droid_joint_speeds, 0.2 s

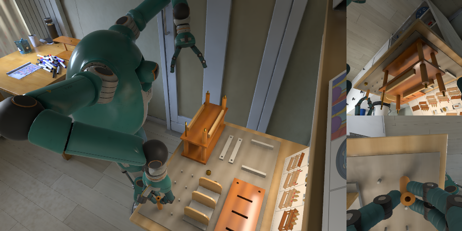R joints 73 124 -93 124 -79 61 37, 230 -506 77, -3 2 -100, -90 43 4, 6, tips 0 -11 145, 12 11 146, -12 12 146. L joints 112 71 -80 133 -72 53 97, 328 33 249, 12 -48 -87, 98 20 3, 126, tips 0 75 145, 12 -74 147, -12 -74 147. Torso joints 483. Base. Camera 323 -867 753, -6 75 -66, 100 4 -5

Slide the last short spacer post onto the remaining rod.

[0.16, 0.09, 0.48, 0.19, 0.22, 0.50, 0.51, 1.00, 0.000, 0.000, 0.000, 0.000, 0.000, 0.000, 0.000, -0.006, 0.001, 0.00, 0.00, 0.00, -0.01, 0.00, 0.00, -0.01, 0.00, 0.000, 0.000, 0.000, 0.000, 0.000, 0.000, 0.000, 0.000, 0.000, 0.000, 0.000, 0.000, 0.00]
